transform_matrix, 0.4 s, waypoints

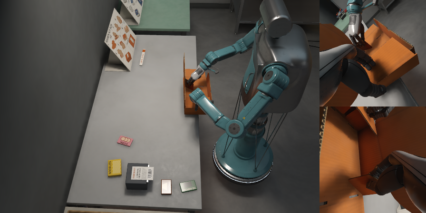R 469 -95 58, 41 -6 -91, 52 84 18, 0, tips 12 40 123, 22 50 126, 5 53 126. L 419 128 101, 0 0 -100, -16 99 -1, 54, tips 15 -13 124, 21 -83 125, 4 -81 125. Base. Camera 422 1347 1485, 12 -64 -76, -99 -16 -2
right matrix: -0.751 0.519 0.407 0.469 0.547 0.835 -0.056 -0.095 -0.369 0.180 -0.912 0.058; gripper: 0.000; thumb: 0.012 0.040 0.123; index: 0.022 0.050 0.126; middle: 0.005 0.053 0.126
left matrix: -0.987 -0.160 0.004 0.419 -0.160 0.987 -0.005 0.128 -0.003 -0.005 -1.000 0.101; gripper: 0.054; thumb: 0.015 -0.013 0.124; index: 0.021 -0.083 0.125; middle: 0.004 -0.081 0.125
base: 0.000 0.000 0.000

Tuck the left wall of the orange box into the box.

right matrix: -0.754 0.518 0.403 0.469 0.545 0.837 -0.057 -0.095 -0.367 0.177 -0.913 0.055; thumb: 0.017 0.065 0.111; index: 0.019 0.029 0.116; middle: 0.005 0.043 0.120
left matrix: -0.987 -0.162 0.001 0.420 -0.162 0.987 0.000 0.119 -0.001 0.000 -1.000 0.069; gripper: 0.040; thumb: 0.015 -0.018 0.124; index: 0.021 -0.074 0.125; middle: 0.004 -0.073 0.125
